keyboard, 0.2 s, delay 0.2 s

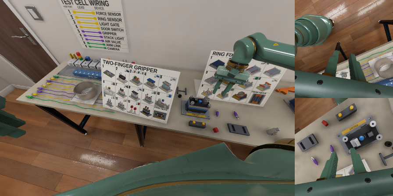R 362 377 323, -5 97 -22, -89 6 46, 31. L -348 257 95, 0 100 0, -62 0 79, 25. Base. Camera 554, 0 80 61, 100 0 0

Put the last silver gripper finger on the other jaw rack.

R> d19 s9 e8 l1 z4
